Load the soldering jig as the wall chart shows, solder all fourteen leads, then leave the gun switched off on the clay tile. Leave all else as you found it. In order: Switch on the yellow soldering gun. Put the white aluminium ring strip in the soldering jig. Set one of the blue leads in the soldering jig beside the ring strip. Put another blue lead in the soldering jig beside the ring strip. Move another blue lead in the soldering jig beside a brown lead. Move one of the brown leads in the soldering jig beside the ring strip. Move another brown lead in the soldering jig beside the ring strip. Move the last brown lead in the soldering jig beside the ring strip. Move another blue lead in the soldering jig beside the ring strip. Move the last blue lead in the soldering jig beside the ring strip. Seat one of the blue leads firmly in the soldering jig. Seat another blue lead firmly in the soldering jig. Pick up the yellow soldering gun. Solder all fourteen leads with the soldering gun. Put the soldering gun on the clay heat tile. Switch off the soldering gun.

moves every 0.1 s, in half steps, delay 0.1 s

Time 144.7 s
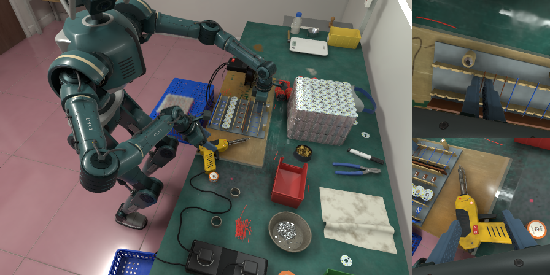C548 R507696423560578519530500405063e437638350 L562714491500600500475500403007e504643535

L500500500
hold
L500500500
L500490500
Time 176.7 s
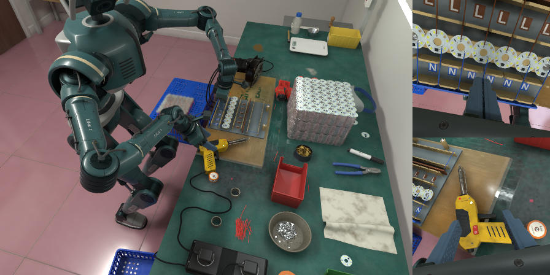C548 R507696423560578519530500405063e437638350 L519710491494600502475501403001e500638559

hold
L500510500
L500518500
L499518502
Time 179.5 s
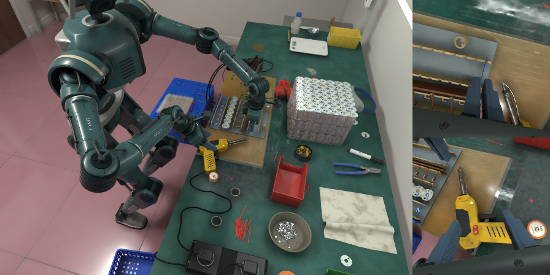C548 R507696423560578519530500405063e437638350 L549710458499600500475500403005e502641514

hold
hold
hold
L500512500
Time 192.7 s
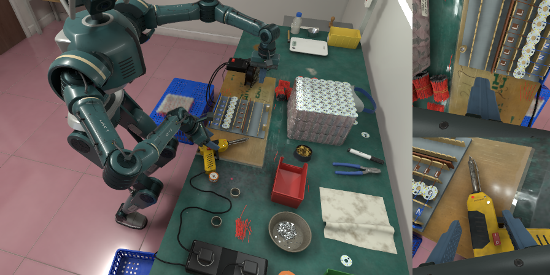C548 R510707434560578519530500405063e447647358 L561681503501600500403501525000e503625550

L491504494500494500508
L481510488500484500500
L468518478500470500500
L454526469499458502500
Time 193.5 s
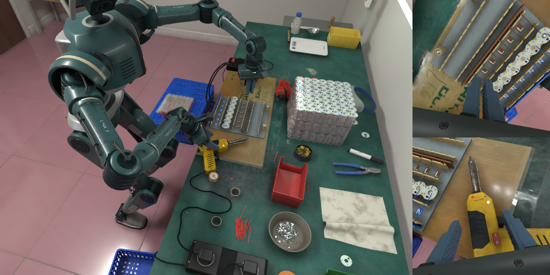C548 R510707434560578519530500405063e447647358 L547690492501600501402501479006e502627552

L433538453497438501500
L433538453499436502500
L433538453499438502500e504512480
L433540453500438500500
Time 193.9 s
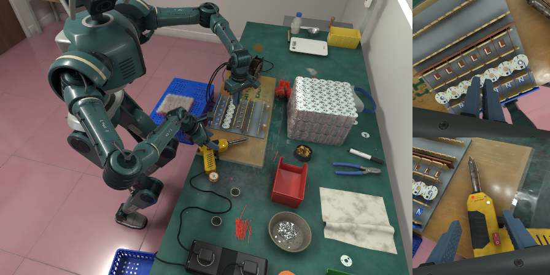C548 R510707434560578519530500405063e447647358 L534697483501600500418501442006e503631551

L433538452500438500500
L434538454499438502500
L441534459498446499500
L453530468498456499500
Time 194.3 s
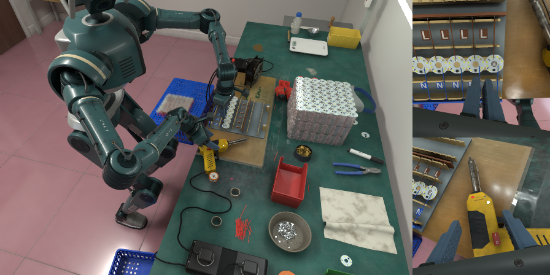C548 R510707434560578519530500405063e447647358 L519706472501600500456501410006e504635545

L468522477500468500500
L480514485499480502500
hold
hold
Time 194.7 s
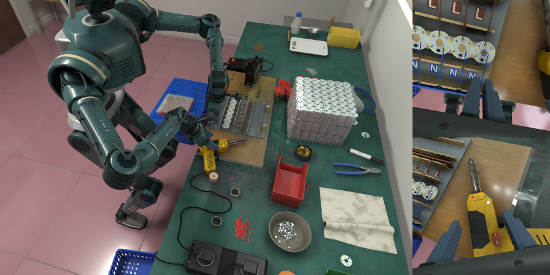C548 R510707434560578519530500405063e447647358 L513710468501600500474501403006e504639540

L500500500500500500500
hold
hold
hold
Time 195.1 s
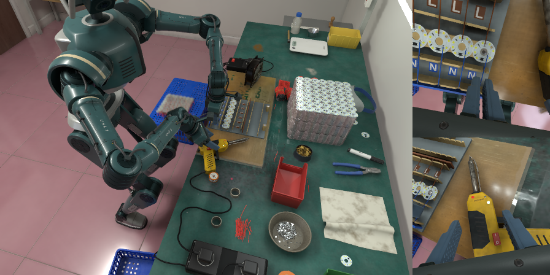C548 R510707434560578519530500405063e447647358 L512710468501600500475500403006e504639540

hold
hold
L500510500e501498496
L500520500
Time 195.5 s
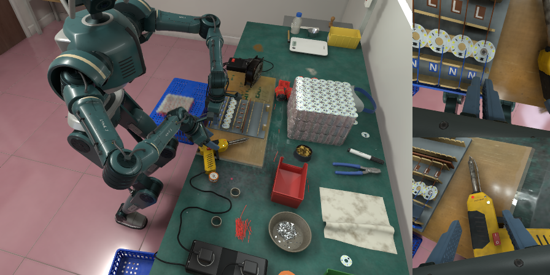C548 R510707434560578519530500405063e447647358 L512710468501600500475500403006e504639540

L500518500
L500510500
L502506501
hold
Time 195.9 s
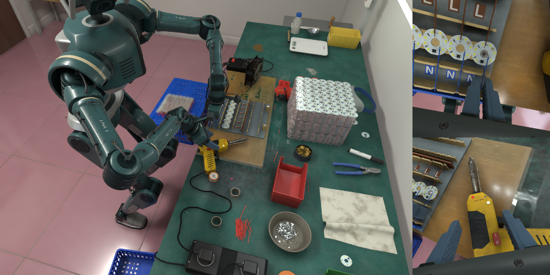C548 R510707434560578519530500405063e447647358 L512713468501600500475500403006e504640540

L500500500
L498500499500500500497
hold
hold
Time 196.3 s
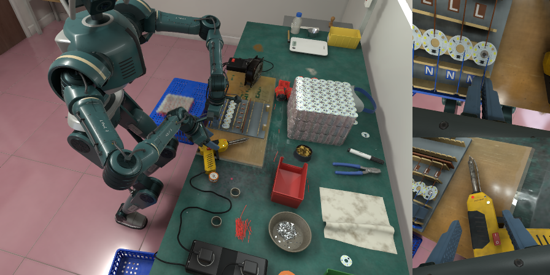C548 R510707434560578519530500405063e447647358 L513714468501600500475500403005e504640540

hold
hold
L497500501
L493498501
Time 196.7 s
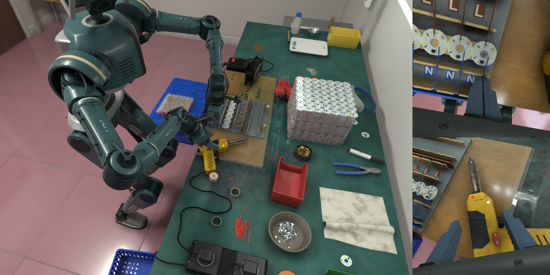C548 R510707434560578519530500405063e447647358 L512714468501600500475500403000e504640540

hold
L497500501500500500508
L500500500
hold
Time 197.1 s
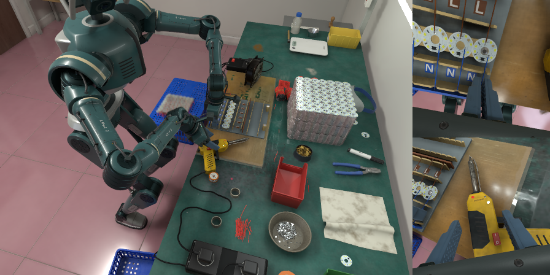C548 R510707434560578519530500405063e447647358 L512713468501600500475500403004e504640540

hold
hold
L500490500
L500480504
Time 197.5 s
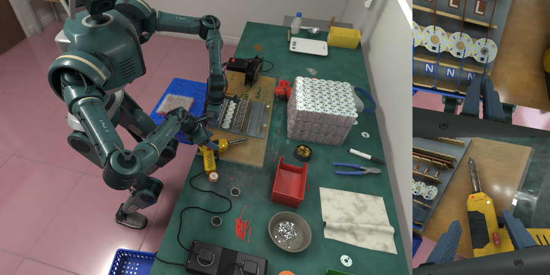C548 R510707434560578519530500405063e447647358 L512713468501600500475500403007e504640540

L509476521
L517480539
L517492539
L509506525
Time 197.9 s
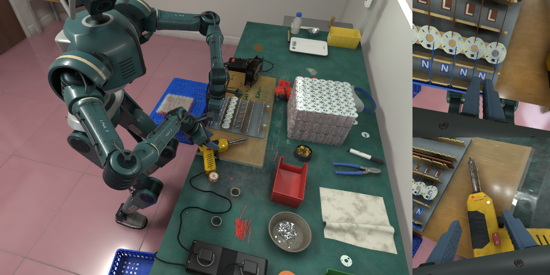C548 R510707434560578519530500405063e447647358 L514709473501600500475500403007e504638545

L504508510
hold
hold
hold
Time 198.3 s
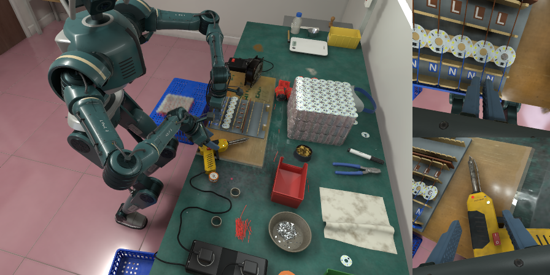C548 R510707434560578519530500405063e447647358 L515710475501600500475500403007e503638547

hold
hold
L500512500
L500520500
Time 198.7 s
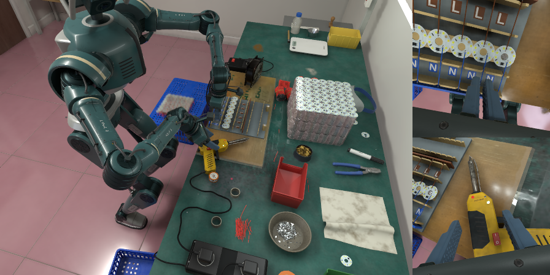C548 R510707434560578519530500405063e447647358 L515710475501600500475500403007e503638547

L499520502
L502510501
hold
L500502500
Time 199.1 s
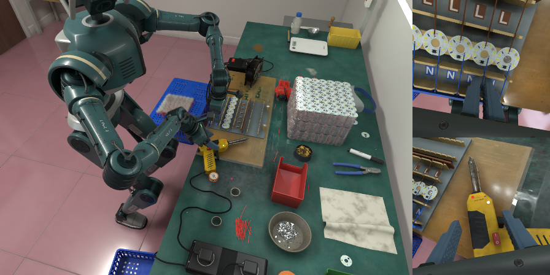C548 R510707434560578519530500405063e447647358 L515713475501600500475500403007e503640547

L498502499500500500497
hold
hold
hold
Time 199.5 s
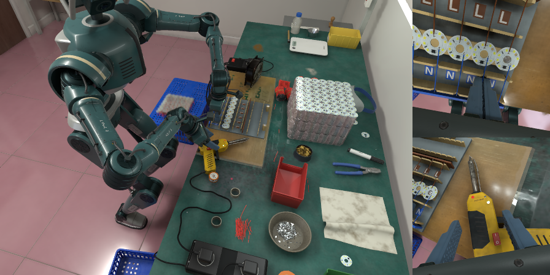C548 R510707434560578519530500405063e447647358 L515714475501600500475500403001e503640547

hold
L497500501
L493498501
hold
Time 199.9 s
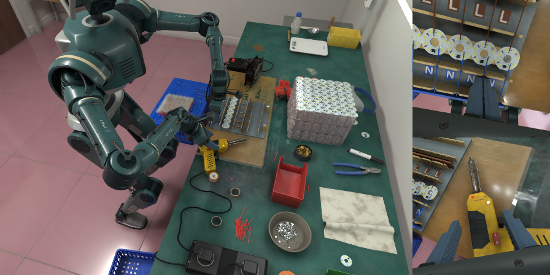C548 R510707434560578519530500405063e447647358 L514714475501600500475500403000e503640547

L497500501500500500508
hold
hold
hold
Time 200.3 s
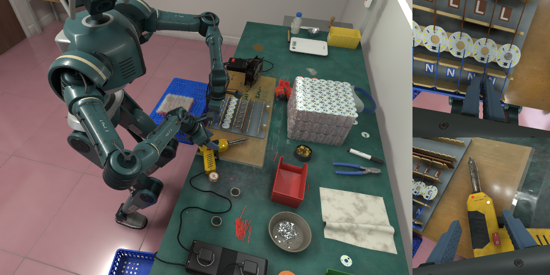C548 R510707434560578519530500405063e447647358 L514713476501600500475500403007e503640547

L500498500
L500486500
L502472501e503480499
L509458504500508500500
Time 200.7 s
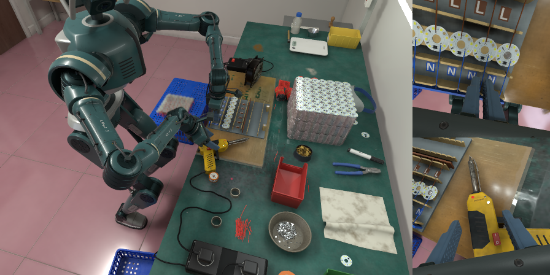C548 R510707434560578519530500405063e447647358 L514712476501600500475500403007e503640548

L520450510500518500497
L528458516500526500500
L537470521500534500500
L539478522500538500500
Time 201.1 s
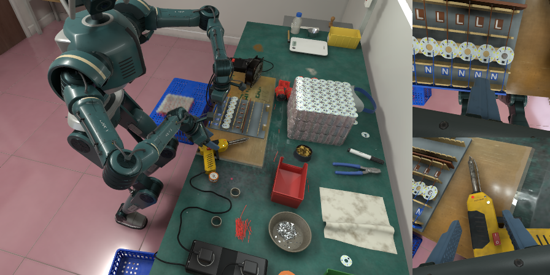C548 R510707434560578519530500405063e447647358 L518703478501600500461500408000e503634550

L541480521500538500500
L539482520500536500500
L539482522500536500500
L540480523500538500500
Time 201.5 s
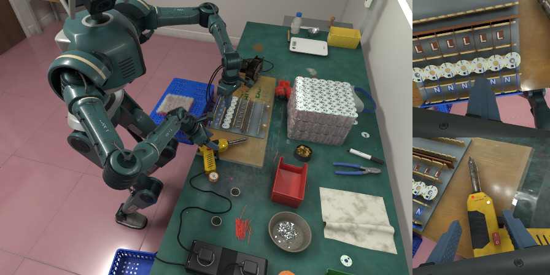C548 R510707434560578519530500405063e447647358 L526699483501600500438500422000e502632553

L540480523501538498500e500482506
L539480522501538498500
L539480522500536500500
L540480523500536500500
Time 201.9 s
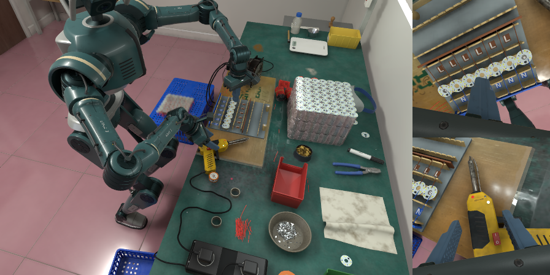C548 R510707434560578519530500405063e447648358 L533695487501600500421501439000e502629554

L541482521500538500500
L539482520500538500500
L539482522501538498500
L539480522501538498500
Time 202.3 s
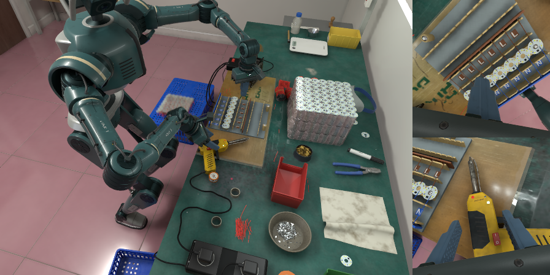C548 R510707434560578519530500405063e447647357 L543690492500600499406500466000e502628555

L540480523502536501500
L539480520502536501500
L541482521501538498500e500488494
L540482523501538498500e501486492
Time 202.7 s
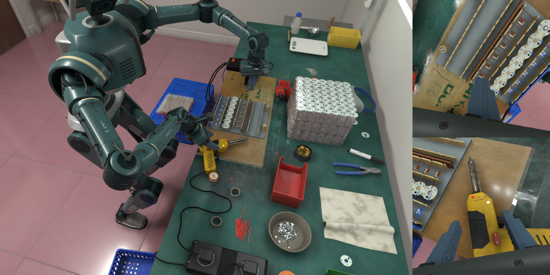C548 R510707434560578519530500405063e447647357 L550687496499600500401499489000e502627554

L539482522500536500500
L533484520500532500500
L528486516501528498500
L520490510501520498500
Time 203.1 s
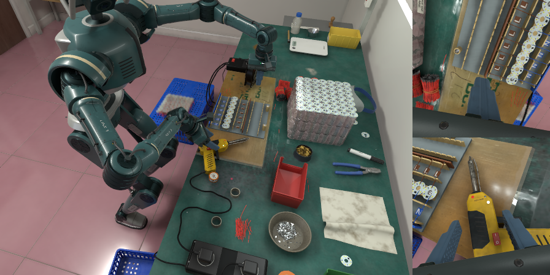C548 R510707434560578519530500405063e447647358 L559683501500600500402500518000e503625551

L511494504500510500500
L506496502500504500500
hold
hold
